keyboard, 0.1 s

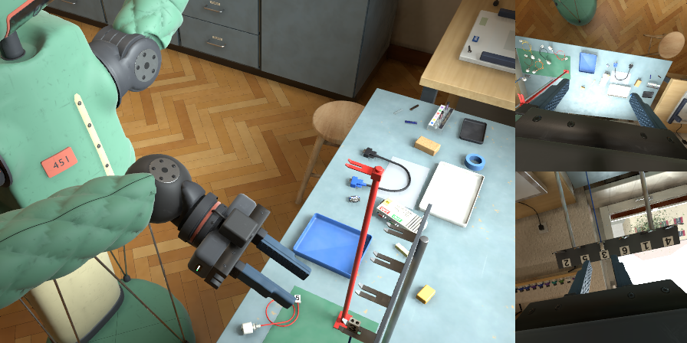R 42 541 343, 82 37 -44, 47 0 88, 36. L 163 418 944, 0 100 0, 54 0 84, 110. Camera 1085, 0 71 71, 100 0 0

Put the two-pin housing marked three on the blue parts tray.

R> d4 f1 s3
